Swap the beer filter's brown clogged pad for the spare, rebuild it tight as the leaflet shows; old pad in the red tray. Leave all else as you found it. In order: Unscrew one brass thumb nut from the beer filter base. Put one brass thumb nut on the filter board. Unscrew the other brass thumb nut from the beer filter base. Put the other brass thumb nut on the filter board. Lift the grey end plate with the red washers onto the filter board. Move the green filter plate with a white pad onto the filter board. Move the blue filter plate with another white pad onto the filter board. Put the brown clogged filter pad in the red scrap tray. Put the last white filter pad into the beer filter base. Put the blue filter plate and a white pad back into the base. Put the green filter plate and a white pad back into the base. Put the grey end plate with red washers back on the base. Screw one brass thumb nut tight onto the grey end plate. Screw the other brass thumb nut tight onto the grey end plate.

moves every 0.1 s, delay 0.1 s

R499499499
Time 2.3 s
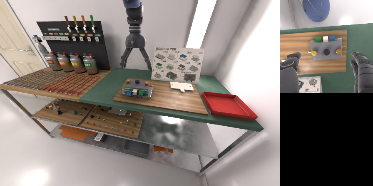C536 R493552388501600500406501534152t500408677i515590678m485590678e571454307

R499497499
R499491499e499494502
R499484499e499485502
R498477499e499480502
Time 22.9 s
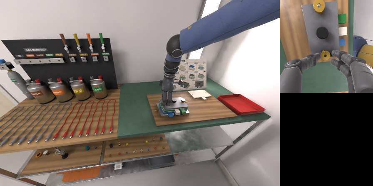C536 R541605372500600500497500400031t500471677i515525678m485525678e609462302

Rt500501500
hold
hold
hold
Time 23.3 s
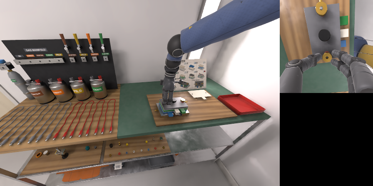C536 R542605373500600500497500400029t500473676i515525678m485525678e609463302

hold
R499499499500499500500t500508500i500492500m500492500
R498499499500496500500t500512500i500488500m500489500
R498499499500490500500t500502500i500499500m500499500
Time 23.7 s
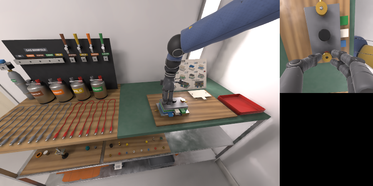C536 R542605373499600500498500400022t500477677i515522678m485522678e609462302

R498499499500482500500t500505497i500497498m500498498
R498499499501468500500t500514493i500490495m500491496e488492498
R498499499501456500500t500523489i500483493m500484493
R497498498501451500500t500521490m500485494
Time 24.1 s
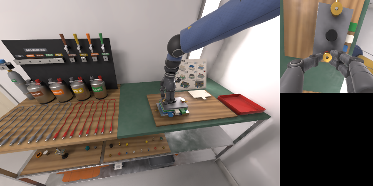C536 R541605373499600500534500406019t500479676i515520678m485520677e606460301

R498498498500451500500t500522491i500482493m500484494e483489496
R498498498500450500500t500521491
R498498498500448500500
R498498498501456500500
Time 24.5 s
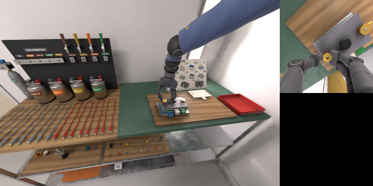C536 R541604372500600500588500453017t500480675i515520677m485519677e599454298

R499497498501472500500e501501501
R499496499500486500500e510507504
Re508507504
R499499499500499500500
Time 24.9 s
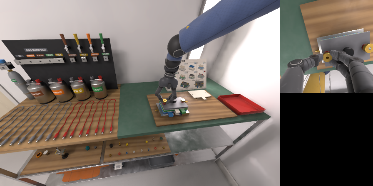C536 R541604372500600500599500489017t500480675i515520677m485519677e598453297

R498499499
hold
R498497499
R499495499e506505502
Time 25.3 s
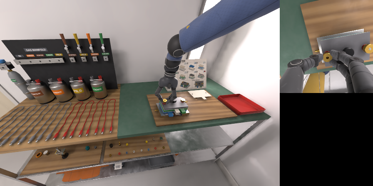C536 R541604372500600500599500489017t500480675i515520677m485519677e599454298

R499490499e513507502
R499485499e517509501
R505482501500503500500e523512500
R515484503500508500500e525511497
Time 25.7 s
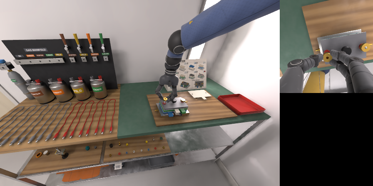C536 R541599372500600500599500489017t500480675i515520677m485519677e603455297

R529488505500515500500e524508494
R541495507499522499500e528511494
R548499508499526499500e540524497
R550501509500526500500e542526496
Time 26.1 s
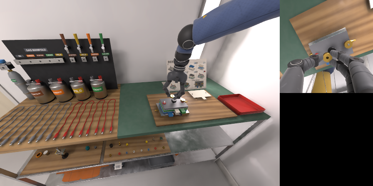C536 R558596375499600500591500460017t500480675i515520677m485519677e620462294

R551501510500526499500e536522494
R549501509500526499500e536527496
R549501509500527499500e534527495
R550502509500527499500
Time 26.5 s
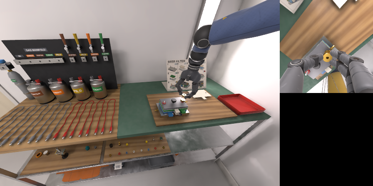C536 R580597380499600500569501427017t500480675i515520677m485519677e636473290

R543511507500527499500
R530528505500528499500
R518542504500528499500
R509548503500527499500e513533516
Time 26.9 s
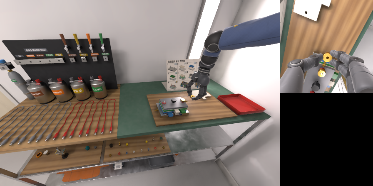C536 R594607383499600500534500406017t500480675i515520677m485519677e645483291

R504544500500521499500e512533515
R501535499500511499500e514536512
R499525499501504499500e513532509
R499516499
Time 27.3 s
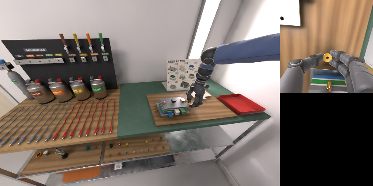C536 R596623383500600499514500401017t500480675i515520677m485519677e649494295

R498508499500500500500
hold
hold
hold
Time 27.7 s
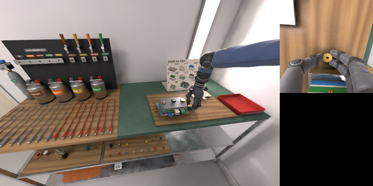C536 R596626383500600500514500401017t500480675i515520677m485519677e650499297

hold
Rt500510496i500491497m500491497
R499497499t500501500i500499500m500499500
Rt500499500i500501500m500501500
R499494500t500498500i500503500m500503500
R499484500t500497500i500504500m500504500
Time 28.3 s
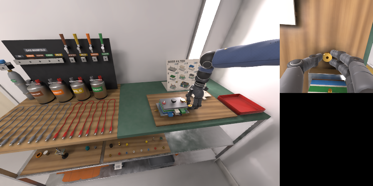C536 R596626383500600500514500401021t500478676i515521678m485521677e650499297

R498471499t500492500i500508500m500509500
R498459499t500485500i500514500m500515500
R498452499500502500500i500512500e494477489
R496451499500510500500t500492500
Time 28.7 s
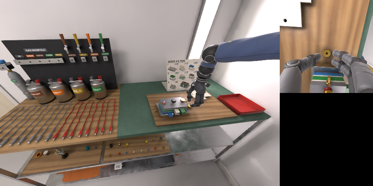C536 R596616383500600500514500401038t500469676i515530678m485530677e650493293

R494458498500520500500
R491472497499532500500t500499501m500501501
R489485497499542500500t500499501e499503503
R488494497499547500500e500507505
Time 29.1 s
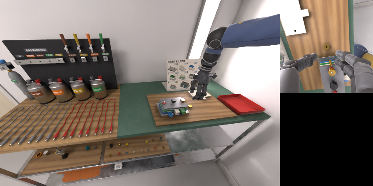C536 R594598382499600501478500402054t500461676i515538678m485538678e649487290

R488496496499548500500e502510506
R488498495499546500500e503511507
R488499495499546500500e503511507
R488499496500546500500e502511506
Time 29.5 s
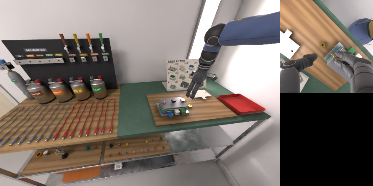C536 R590597381500600500426500433055t500460677i515538678m485538678e649489291

R488499497500545500500e502511506
R489499496499544500500e501511507
R488499496499543500500e501510506
R489499496500542500500e497500503
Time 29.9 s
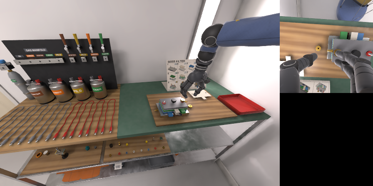C536 R585597379500600500400500502055t500460677i515538678m485538678e650494294

R489498496500541500500e494492501
R489498496500541500500e496497503
R488499496499543500500e500507505
R489500496499544500500e502511506
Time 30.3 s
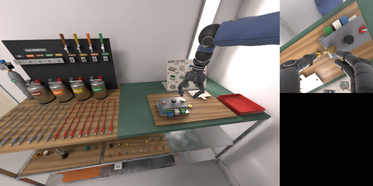C536 R581597378500600500420500560055t500460677i515538678m485538678e648492295

R489499497500544500500e497501504
R489499497500543500500e489481498
R489501496500537500500e487478497
R492505497500524500500e490485498
